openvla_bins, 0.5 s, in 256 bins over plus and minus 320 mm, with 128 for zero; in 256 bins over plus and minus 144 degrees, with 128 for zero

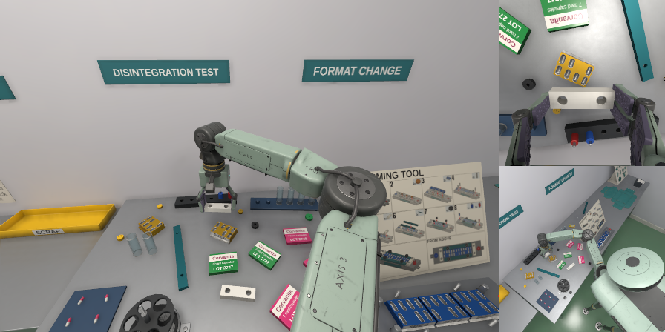R -104 132 655, 0 86 50, -100 -2 3, 87. Base. Camera 541, 0 -87 -49

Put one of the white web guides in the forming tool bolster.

171 147 94 128 140 135 176 128 128 128
